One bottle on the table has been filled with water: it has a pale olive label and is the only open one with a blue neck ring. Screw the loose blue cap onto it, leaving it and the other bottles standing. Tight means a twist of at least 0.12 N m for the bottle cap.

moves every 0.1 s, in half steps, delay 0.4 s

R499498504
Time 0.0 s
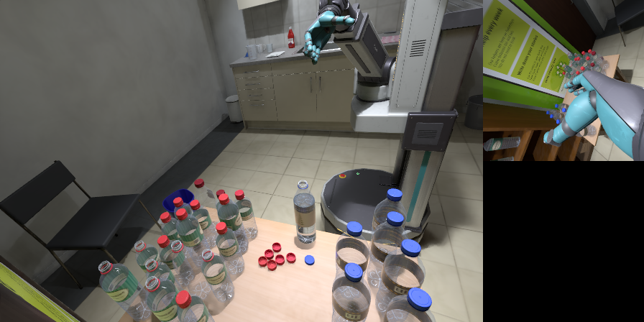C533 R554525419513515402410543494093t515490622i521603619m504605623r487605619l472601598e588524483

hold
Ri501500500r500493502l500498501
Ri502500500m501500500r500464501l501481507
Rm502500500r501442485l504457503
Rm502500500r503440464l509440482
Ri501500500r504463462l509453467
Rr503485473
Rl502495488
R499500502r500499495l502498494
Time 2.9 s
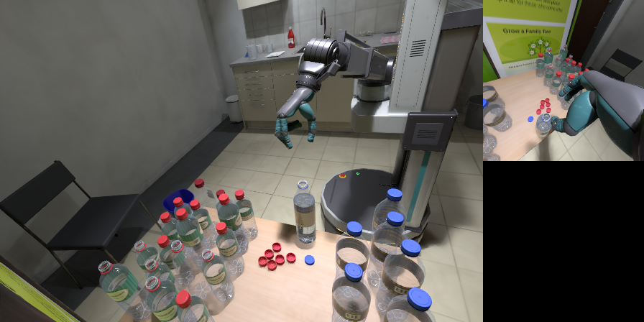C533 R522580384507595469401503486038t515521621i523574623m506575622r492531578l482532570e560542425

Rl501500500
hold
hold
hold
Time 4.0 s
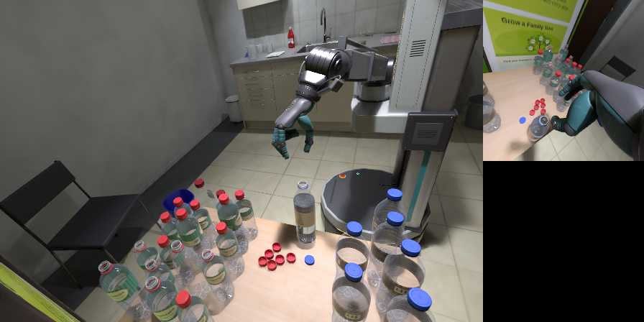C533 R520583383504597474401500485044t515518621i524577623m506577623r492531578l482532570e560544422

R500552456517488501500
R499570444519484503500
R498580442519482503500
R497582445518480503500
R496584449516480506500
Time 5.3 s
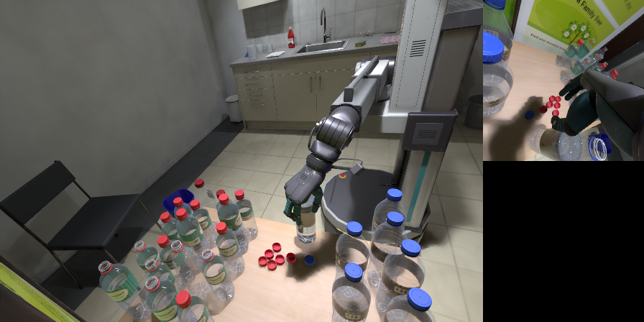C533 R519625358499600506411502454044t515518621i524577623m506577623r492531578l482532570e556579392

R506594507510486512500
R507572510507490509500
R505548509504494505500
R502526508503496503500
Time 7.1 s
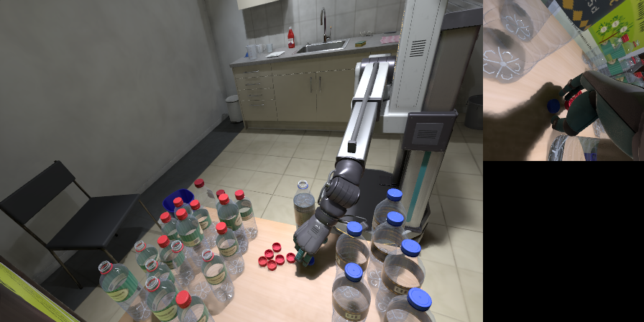C533 R519664357484597518422498437044t515518621i524577623m506577623r492531578l482532570e559612390

R499510502
R501508502
R499498502
R499498502t500500501
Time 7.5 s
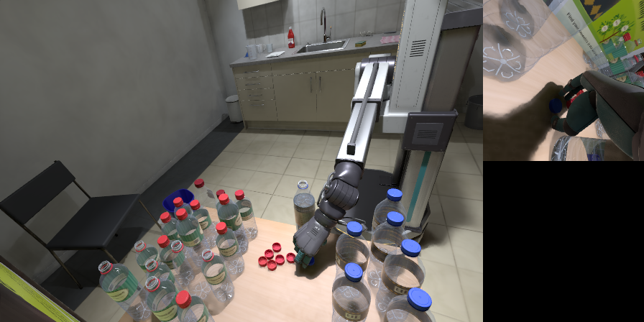C533 R519666357484597517422498437044t515518621i524577623m506577623r492531578l482532570e559614390

hold
hold
hold
hold
Rm500499500
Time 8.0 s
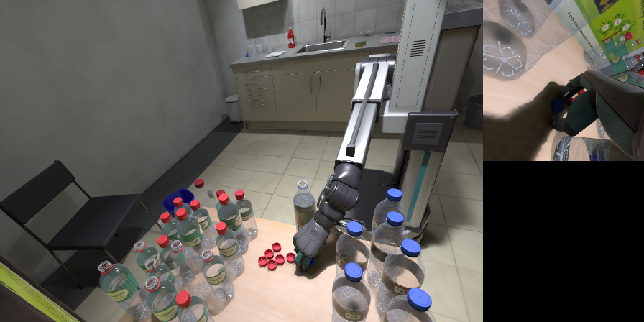C533 R519667357484597517422498437044t515518622i524577623m506577623r492531578l482532570e559614390

Rt500504500i500496500m500496500
Rt500507500i500493500m500492500
Rt500511500i500490500m500490500
Rt500511500i500489500
Rt500505500i500496500m500495500
Rt501501499i499499500m500499500
Rt501506497i499497499m500498499r500499497l501500498
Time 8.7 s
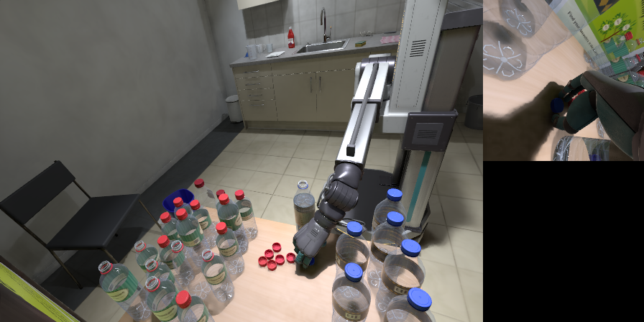C533 R519667357484597518422498438031t515524622i524570623m506570623r492531578l482532570e559614390

Rr500499496l501499496
Rt501508498i500494499m500496499r500499496
Rt501506499i500494499r500499496l501499496
R501498502r500499496l501499496
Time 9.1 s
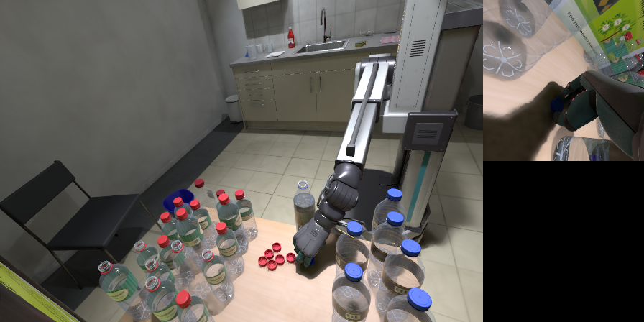C533 R519667357484597517422498437025t515527622i524568623m506565623r492531578l482532570e559614390

Rr500499496l501500496
Rt501507498i499494499m500499499r500499496l501500497
hold
Rr500500497l501500498
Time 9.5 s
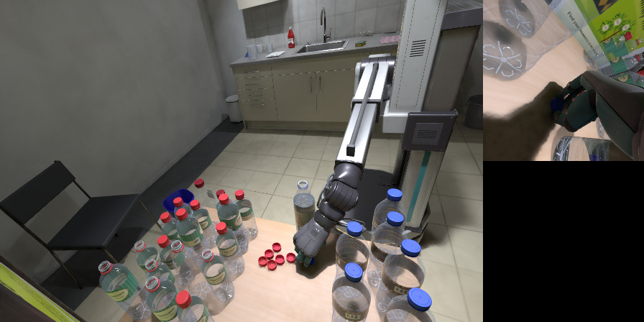C533 R519667357484597517422498438023t514528622i524568623m506563622r492529573l483531564e559614390

hold
hold
R499480496502492501500t502506499r500500497
R499458488504484501500
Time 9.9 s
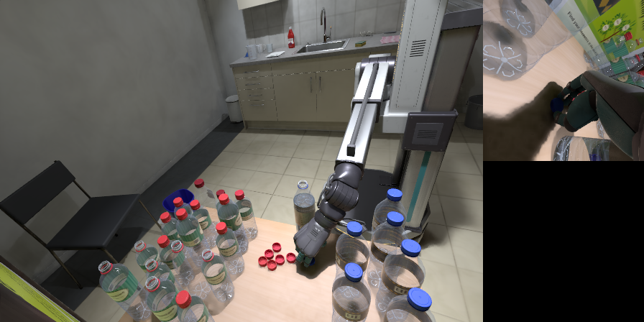C533 R519667357484597517422498438022t514528622i524568623m506563622r492529569l483531560e559614390

R500434484504476499500
R499418482504468499500
R498410486504466501500
R498410492504464499500
R498410499502464499500
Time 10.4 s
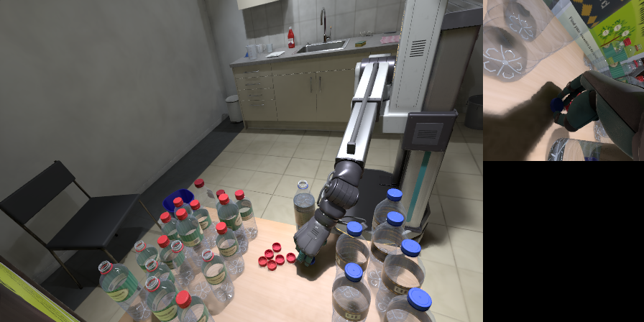C533 R519661355482597518427499431023t515528622i524568623m506563622r492529567l483531559e558607389

R499412502500464500500
R498416509499464498500
R498418515499464498500
R499422519497464497500
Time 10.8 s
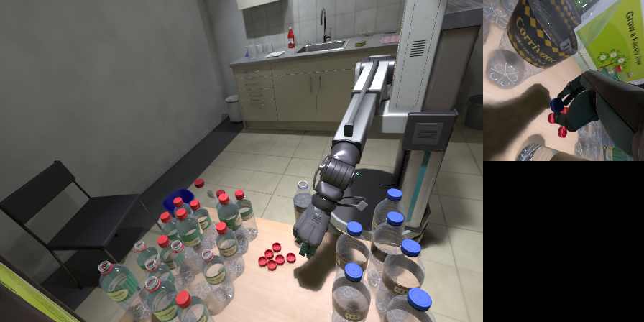C533 R518642352477596516447502415023t515528622i524568623m506563622r492529567l483531559e554591392

R500424521497464497500
R499430525497464497500
R502434529499464496500
R501438535497464497500
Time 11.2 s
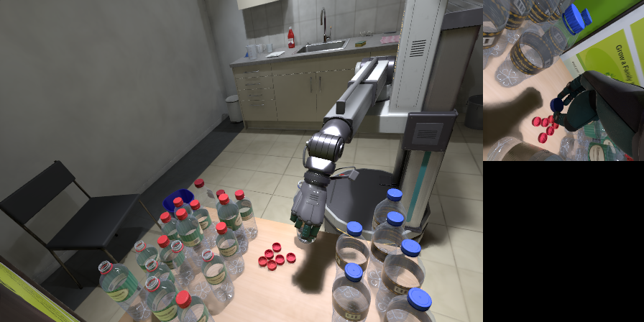C533 R518625354474596510471502404023t515528622i524568623m506563622r492529567l483531559e550575398

R504446536497464497500
R503452541497464497500
R507458546499464496500
R510466559499466496500
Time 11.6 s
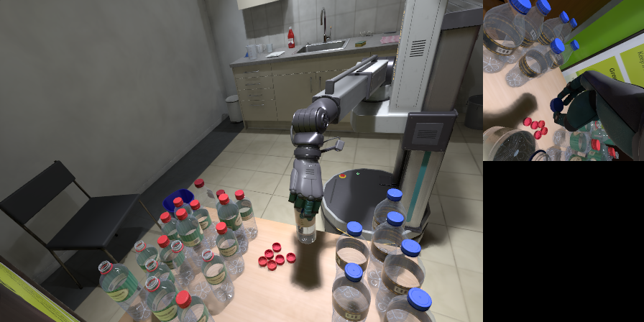C533 R519610359474597501498501400023t515528622i524568623m506563622r492529567l483531559e544564407

R513476569499470498500
R512490563499478498500
R509500547499486498500
R502504531
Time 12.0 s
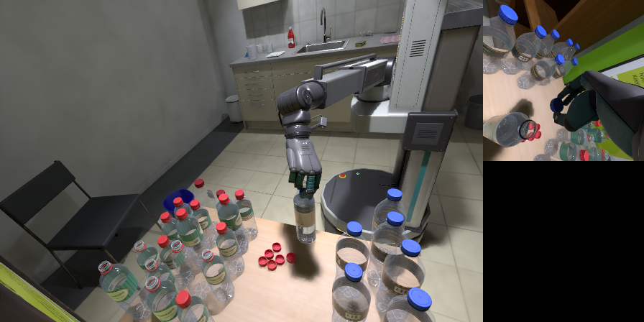C533 R520600367476597493525499403023t515528622i524568623m506563622r492529567l483531559e538556417

R501502518501498498500
R501502510
R500500506
hold
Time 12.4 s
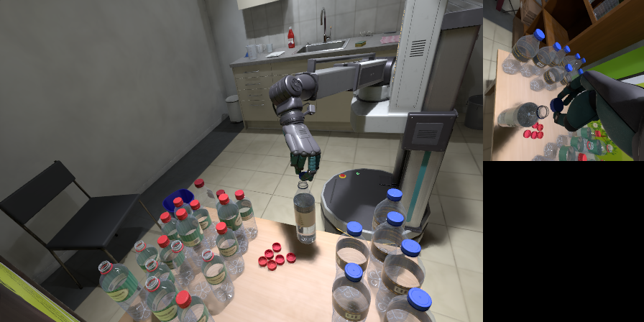C533 R523599378477597488538498408023t515528622i524568623m506563622r492529567l483531559e537556426

hold
hold
R499502502
R495506504
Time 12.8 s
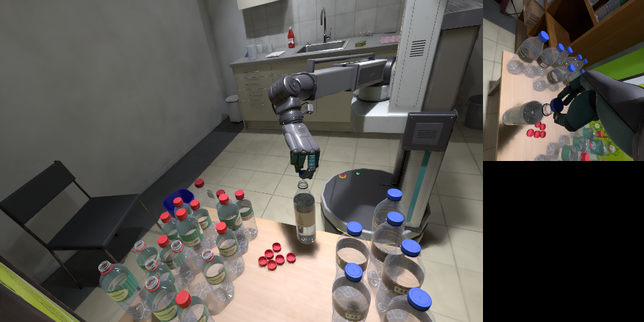C533 R523599379478597489539498408023t515528622i524568623m506563622r492529567l483531559e537556426

R493508504
R493508504
R494508502
R496508501t501507498i499494499m500500501r499501498
R497510503
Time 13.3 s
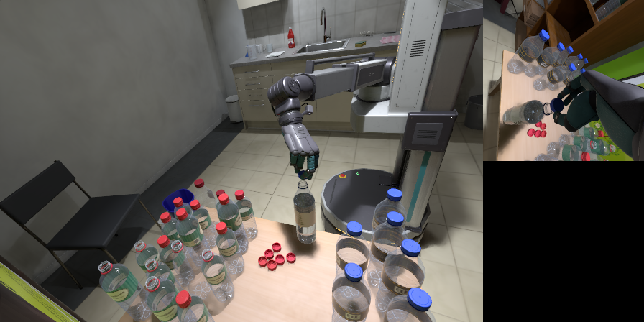C533 R522601380478597489539498408023t515528622i524568623m506563622r492529567l483531559e536557426

R499510504
R499510504m500498499
R499510502
R499508502
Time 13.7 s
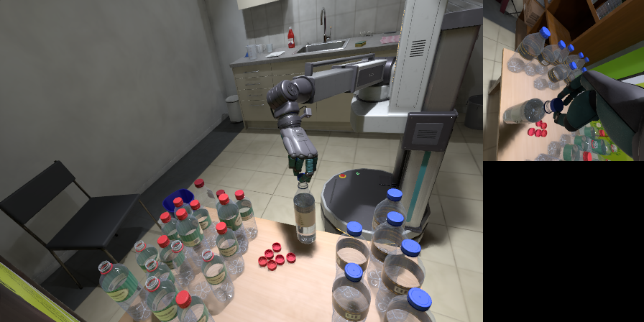C533 R522603379478597489539498408023t515528622i524568623m506564623r492529567l483531559e536559426

R501506502
R501504502
R499506502
R499498502
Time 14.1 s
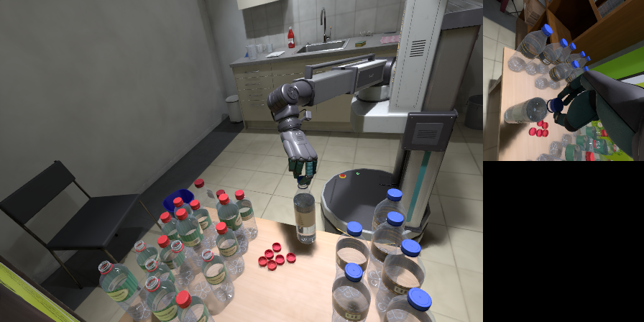C533 R522605379478597489539498408022t515528622i524568623m506563622r492529567l483531559e536561427

hold
hold
hold
hold
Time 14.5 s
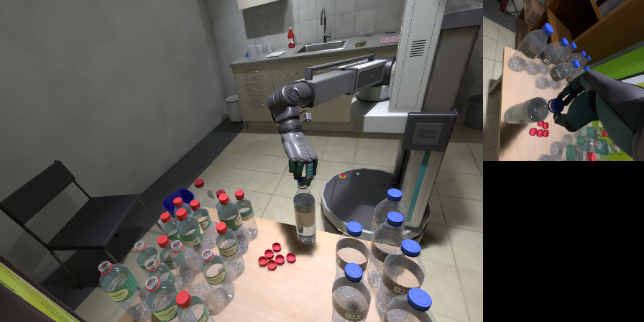C533 R522606379478597489539498408022t514528622i524568623m506563622r492529567l483531559e536561426

hold
Rt501506499i499495499m500500501r500500499l500500501
Rt501503500i500498500m500500501
Rt500499500i500501500m500500499r499500500l501500500
Rm500500499r499500500l501500500
Ri500501500m500501500r500500499
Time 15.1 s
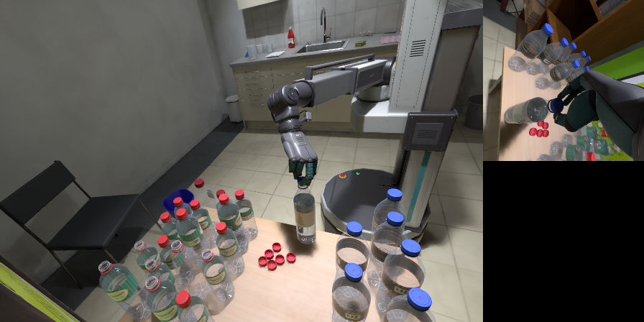C533 R522605379478597489539498408023t514528622i524568623m506563622r492529567l483531559e536561426

Rt500499500i500501500m500502500r500500499
Rt500498500i500502500m500503500
Rt500495500i500505500m500507500r500500502l500500502
Rt501496500i500504500m500507501r500500503l500501504
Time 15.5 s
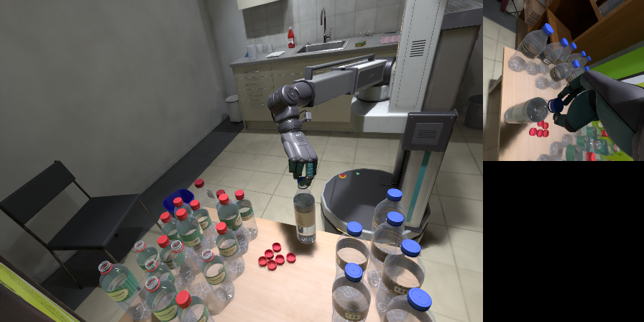C533 R522605379478597489539498408025t514526622i524569623m506563622r492529567l483531559e536561426

Rt501498500i500502500l500500505
Rm500503500r500501503l500500506
Rr500501503l500500505
Rm500501500r500501503l500500504
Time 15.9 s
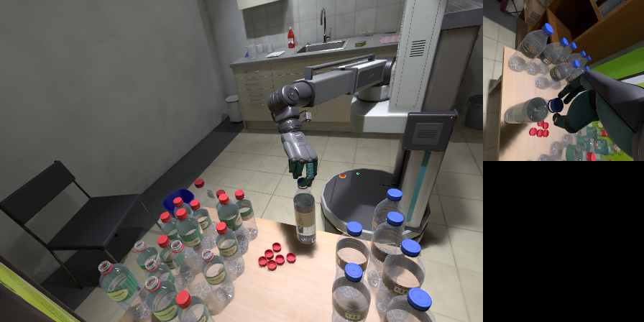C533 R522606379478597489539498408034t514522622i524573623m506570622r492529569l482531561e536561426

R499498502503500495500r499501503l500501502
R499500502507498488500r499501503l501501502
R496500501509500481500r500501503l501501502
R496500501511500478500l500501502
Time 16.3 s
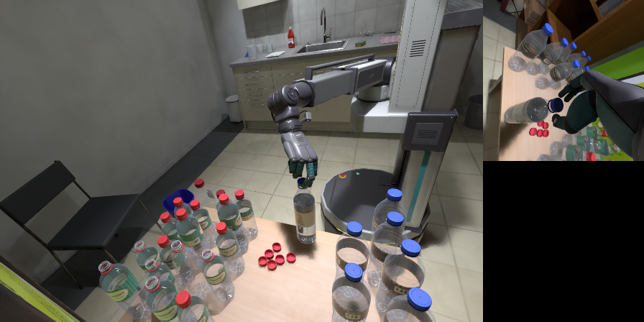C533 R522605379478597489539498408036t515522622i524574623m506573623r492530574l482530567e536561426

R499500502511500480500r500500501l500501502
R499500502509500481500l500501502
R499500502506500486500
hold
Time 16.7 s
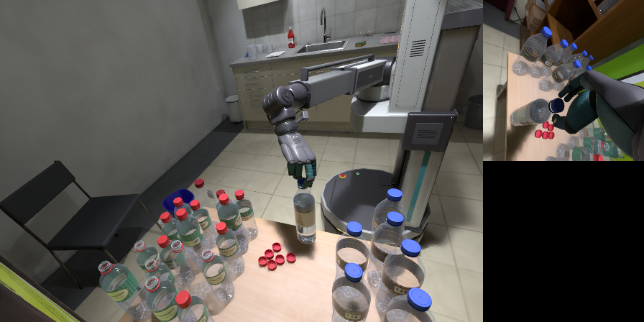C533 R522606379490599495539499408036t515522622i524574623m506573623r492531577l482531569e530561423

hold
R501496502t500501500i500497500m500499500
R501496502498500499500t500505500i500494500m500496500
Rt500508500i500493500m500493500
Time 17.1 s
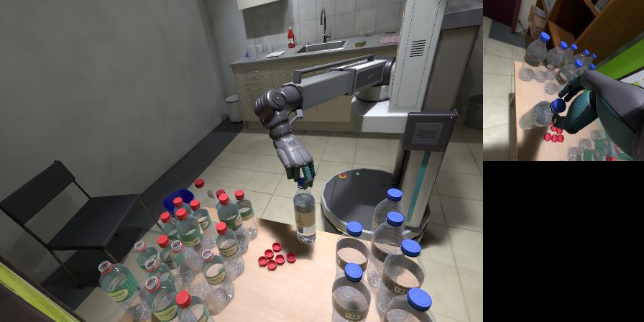C533 R522606380500600500539500408036t515522622i524574623m506573623r491531578l482532570e526561421

Rt500510500i500493500m500490500
Rt500505500i500496500m500495500
Rt501506498i499494499m500497499
Rt502520492i498488497m500491496r500499496l501500498
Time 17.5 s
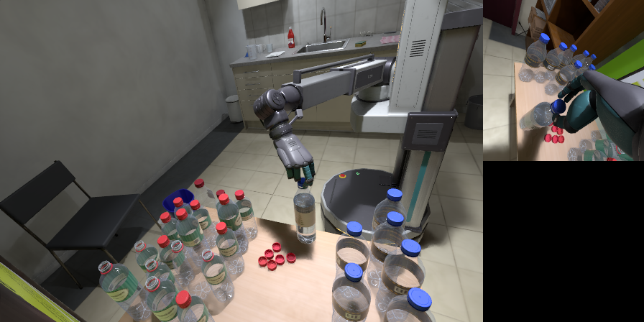C533 R522606380500600499539499408028t515526622i524569623m506569623r491531578l482532570e526561421

Rt504532485i497482495m499485493l501499496
R499504504500502500500t504534483i497481494m499484492r500499496l502499496
R499506504500508500500t505534483i497478494m499482492r500499496l502499496
R499508504500530500500r500499496l502500496
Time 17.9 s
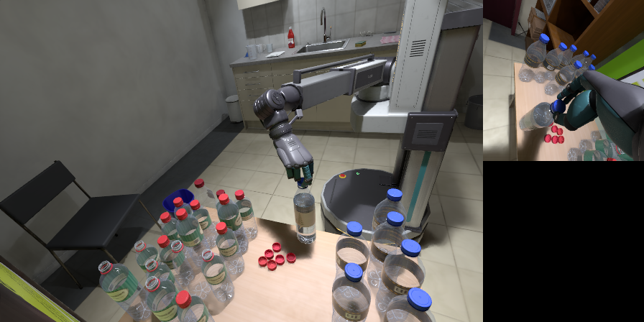C533 R522606380500600499539499408023t515528622i524566623m506566623r491531578l482532570e526561421

R499508502502554499500t505533484r500499496l501499496
R501508504502578499500r500499496l501499496
R501508504502594501500r500499496l500500497
R501508504501600502500t506530486i494481495m501484494r500499496l500500498
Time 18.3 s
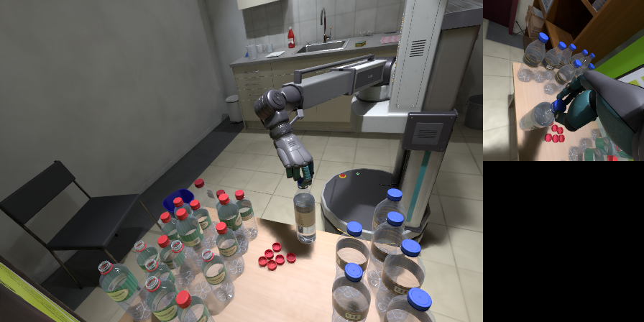C533 R522606380500600499530499405020t515530621i526565623m505566622r492530573l484531564e528561422

R501508502501600502500t506528487i494482495m501485494r500499496l500500498
R499508502501602502500t506527488i495483495m501486494r500500496l500501498
R499508502501602502500i497484495m500486495r500500496
R499508502502602501500t506530487i497483495
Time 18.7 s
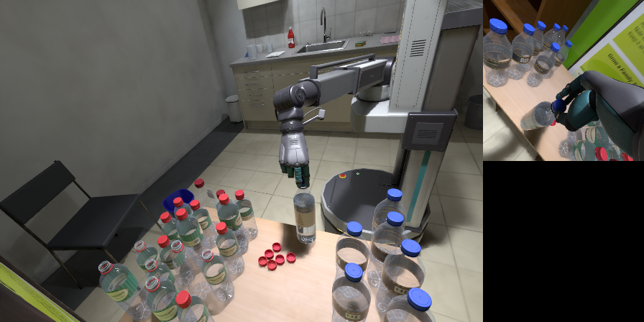C533 R523606380501600500467500405020t513530622i526565623m505566622r492529569l483530559e544561425

R499508502502602501500t506531486i497482495m499486495r500500497
R499508502502602501500
R499508504502602501500t505533485i496481494m499485494
R499508502502602501500i496480494
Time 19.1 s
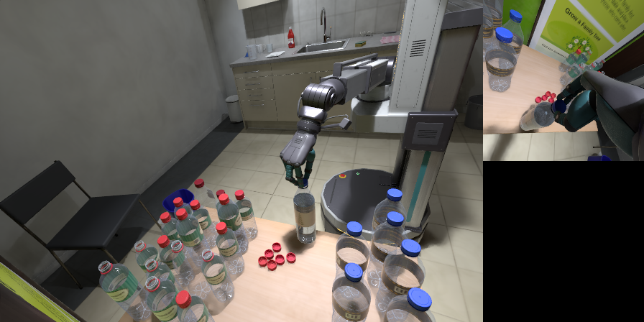C533 R522607380501600499412500452021t514529622i525565623m506565622r492528565l483531557e559561416

R499508502502600501500
R497508503502588501500t506534484i496480494
R499508502502570499500t504526489i496485496m500488495
R499506502502542499500t501509498i498495499m500496499r500500499
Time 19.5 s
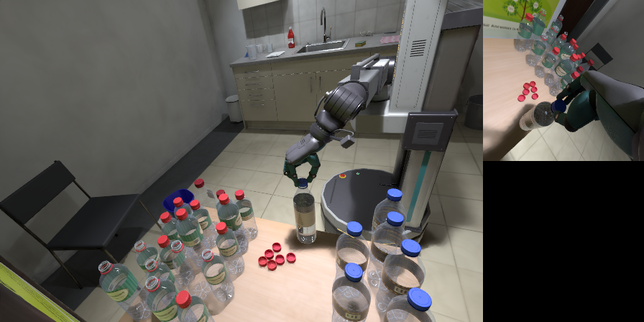C533 R522607380500600499403500524021t515529622i525565623m506565622r492528564l483531556e563561398

R499502502t500499500i501500500m500501500r500500501l500500501
R499500504i501501500r499500500l499500500
R499498504t501500500m500501500r500500499l500500499
Ri500501500m500501500r500500499l501500500
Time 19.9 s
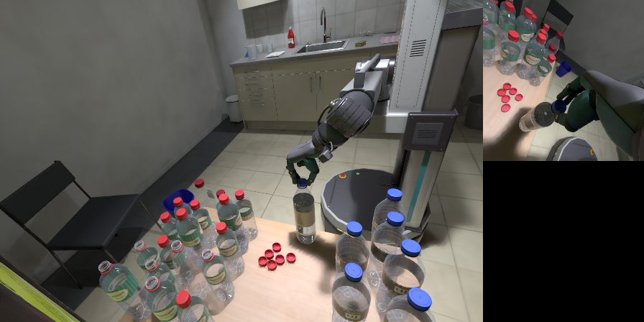C533 R522607380499600499426500568022t514528622i525565623m505565622r492528564l483531556e558561385

R501498502t500498500i500503500m500503500l501500500
R501498502t500494499i499507500m500507500r500500503l500499504
Rr500499505l500500508
Rt501497500i499504500m501503500r499502508l500500506
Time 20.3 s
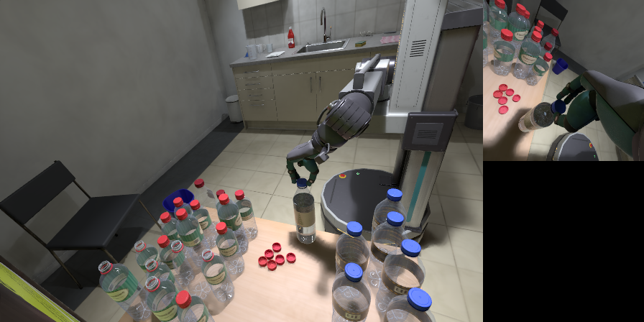C533 R522607380499600500427499569026t515526622i526567623m505567622r492528564l483531556e558561385

R499498502t501500500r499501506l500501508
Ri499500500l500501505
Rt500501500r500501503l500501504
R499498502499498498500r500501503
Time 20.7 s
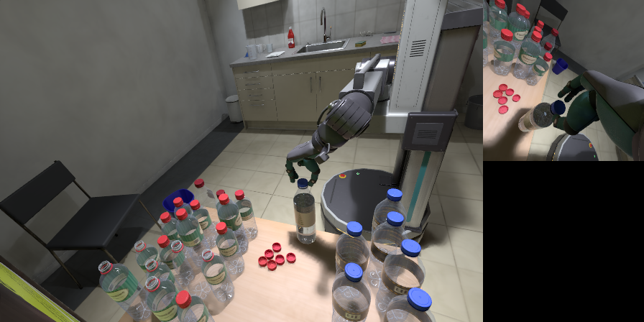C533 R522606380499600500427499569038t515521621i525573623m506573623r492528570l482531562e558561385

R502494501499484498500l500501502
R504492501499466498500r500501502l500501502
R503494503499438498500l500501502
R501496504500414500500
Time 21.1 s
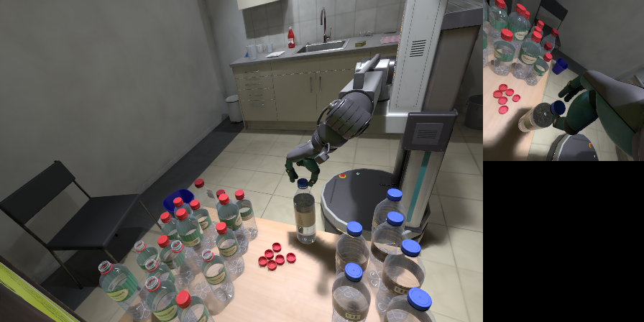C533 R522606380500600500427500568037t515521622i524573623m506573623r491530576l482532567e558561385

R499498504498402501500
R499498502498398499500l500500501
R497498505498396499500
R499496504496396501500
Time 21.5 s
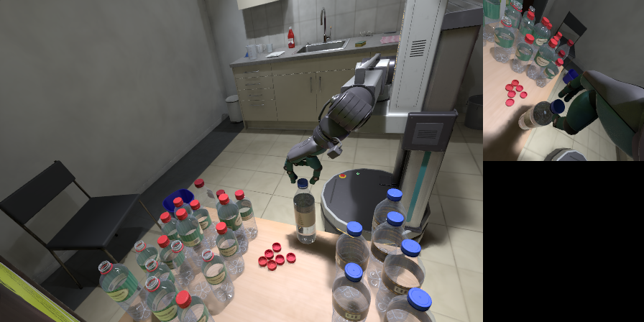C533 R523606380501600501405500532036t515522622i524573623m506573623r491531578l482533569e563560395

R497498505496398501500l500500501
R497498503496398499500
R497498503498398499500
R497496503498398499500
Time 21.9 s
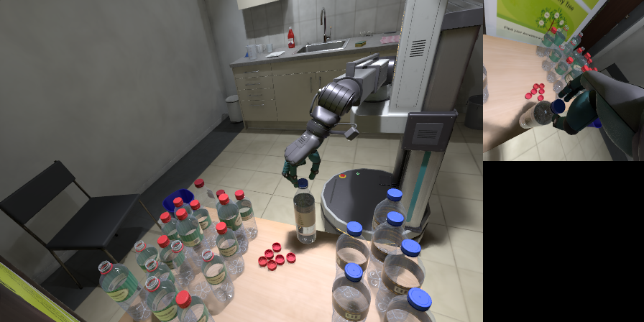C533 R523606380500600502409501458036t515522622i524573623m506573623r491531578l482533570e561560414

R497498503497398497500
R497498503497402497500
R497498503497418497500
R497498503497434497500
